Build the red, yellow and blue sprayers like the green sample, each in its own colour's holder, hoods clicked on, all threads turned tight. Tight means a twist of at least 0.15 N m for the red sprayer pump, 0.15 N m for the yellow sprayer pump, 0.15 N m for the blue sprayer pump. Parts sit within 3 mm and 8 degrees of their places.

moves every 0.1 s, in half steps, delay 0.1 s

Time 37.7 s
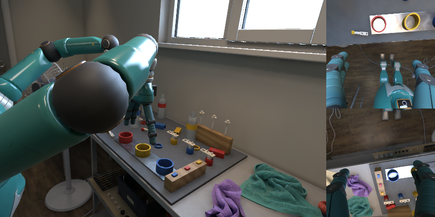C518 R487560382500600499444501583126t500425646i512574647m488574647e477516310 L444559464500600500556500417126t500575645i512426647m488426647e371515480

hold
R498492500e508508501 L500492498e503504506
R498476498e519516504 L498474498502500498500e506506511
R498458498502500498500e519510508 L498456500e507498511
R496446499502500498500e515498510 L498444498502500498500e509488505
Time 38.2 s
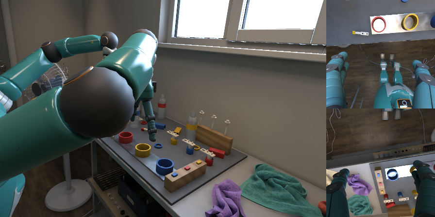C518 R486556382500600499444501583126t500425646i512574647m488574647e479518311 L444555463501600501555500417126t500575645i512426647m488426647e372516481

R496438499502500498500e508488513 L496438499e508478497
R498448498e502482512 L496446499e503472492
R500456498e495482511 L500456500500500500500e502470488
R502464500e493484511 L502464500e502474486
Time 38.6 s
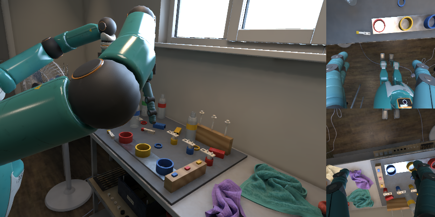C518 R486543381502600501444501583126t500425646i512574647m488574647e481516313 L443542463502600501555499417126t500575645i512426647m488426647e373511481

R502476502e494492513 L502476502e504482485
R504488503498500502500e489494511 L504488503500500502500e504488481
R507502505499500504500e489496507 L507504505499500504500e506498485
R505514505 L506516503e509510495
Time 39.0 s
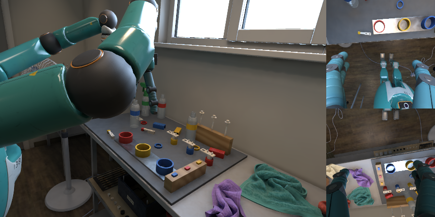C518 R486537381501600500444500583126t500425646i512574647m488574647e479513316 L443536463502600501556500417126t500575645i512426647m488426647e374506477

R504514503 L504514503498500502500
L500494500
R498490498500500498500
hold
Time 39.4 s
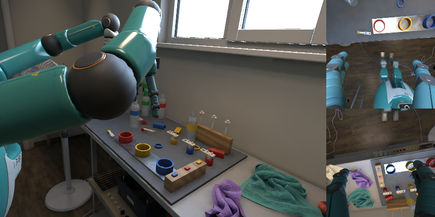C518 R487539382500600499444500583126t500425646i512574647m488574647e479514316 L444539464500600500555500417126t500575645i512426647m488426647e375508476

hold
hold
hold
hold
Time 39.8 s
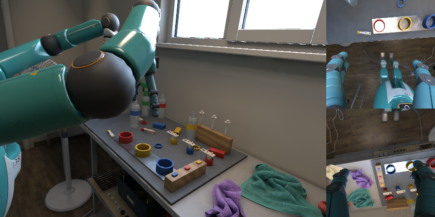C518 R487539382500600499444501583126t500425646i512574647m488574647e479513317 L444539464500600500555500417126t500575645i512426647m488426647e375508476

R498498498
hold
hold
R502500500500498498500
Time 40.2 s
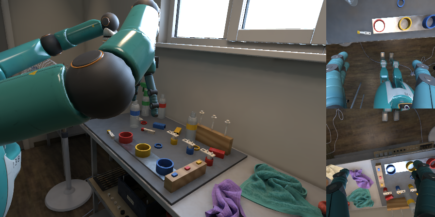C518 R487539382500600499444501583126t500425646i512574647m488574647e479513316 L444539463500600500555500417126t500575645i512426647m488426647e375508476

R502500500499496494500
R502500500497494492500e496490499
R502500502497492490500
R504500501496490486500e494484497
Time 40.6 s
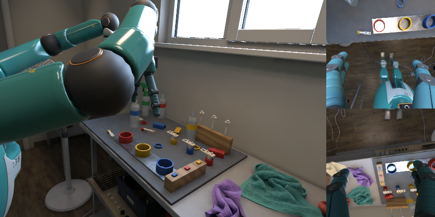C518 R487539382504600498441504581126t500425646i512574647m488574647e478513316 L444539463500600500555500417126t500575645i512426647m488426647e375507476

R506502501494486483500
R506500499493484481500e491476495
R508502499491482479500e489472493
R510500497491480477500e489474493
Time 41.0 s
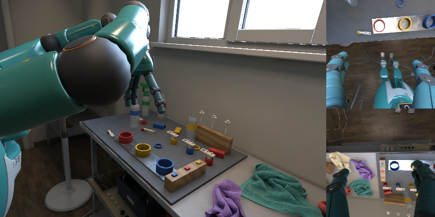C518 R489540382518598494435516574126t500425646i512574647m488574647e477509316 L444539464500600500555500417126t500575645i512426647m488426647e375508476

R513498494489478475500e487472492
R515500494487476475500e485468492
R515500492485472474500e485470490
R517500490480470472500e482468488
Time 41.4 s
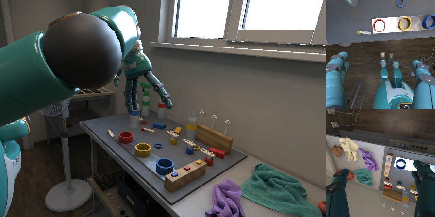C518 R492540381534593490428533561126t500425646i512574647m488574647e474502314 L444539463500600500555500417126t500575645i512426647m488426647e375507476

R518498486478470471500e480466486
R518500482476468473500e482470484
R518498480474466473500e478466483
R519496477470464474500e475464479
